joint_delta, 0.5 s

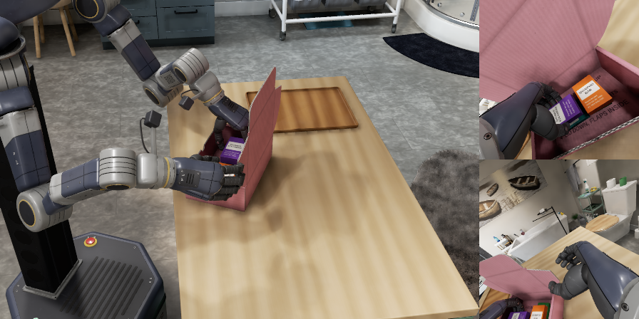R joints 40 37 -21 93 65 -74 34, 582 -208 1060, 20 88 -42, 97 -22 0, 39, tips 15 20 124, 21 74 126, 4 74 125, -13 75 122, -28 77 109. L joints 2 37 -38 97 1 -95 35, 522 34 919, 0 1 -100, -100 3 0, 46, tips 15 -18 124, 22 -79 126, 4 -80 125, -13 -78 122, -28 -90 109. Torso joints 573. Base. Camera 871 -1087 1783, -23 76 -61, 96 29 1

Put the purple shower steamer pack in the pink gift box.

R500500500499500501500499t500500500i500500500r500500500l499500500 L508472493490486535499499t500501500i500499500m500499500r500499500l500499500 B500500500
